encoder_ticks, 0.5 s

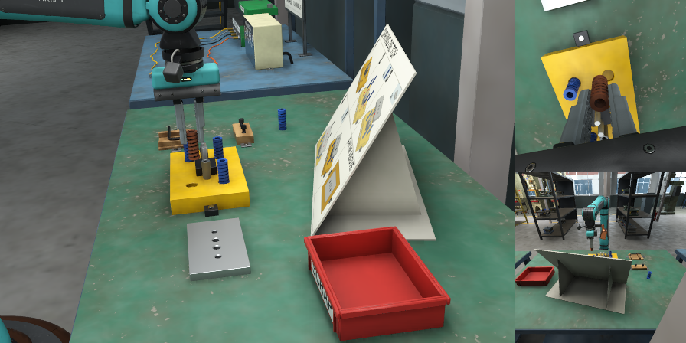R joints 35 -6 103 0 83 -102, 499 -308 131, 0 0 -100, -92 40 0, 19. Camera 99 -1221 465, 46 80 -38, 85 -52 -6
2448,1981,3216,2048,2994,891,19

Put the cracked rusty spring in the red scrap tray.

2547,2090,3083,2046,3019,793,0
